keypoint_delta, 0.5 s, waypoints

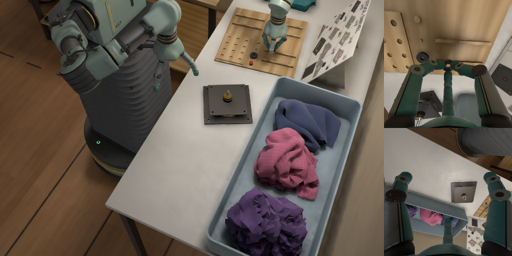R -90 993 873, 0 100 0, 54 0 84, 142, tips 0 -82 147, 71 41 147, -71 41 147. L 312 1253 1226, 0 100 0, 97 0 26, 14, tips 0 14 146, 14 -8 145, -13 -8 146. Base. Camera 2110, -2 83 55, 100 2 0

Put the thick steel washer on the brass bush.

R500500499499500501499500501 L368452339484501499513500503t500488494i484508491m516509490 B500500500
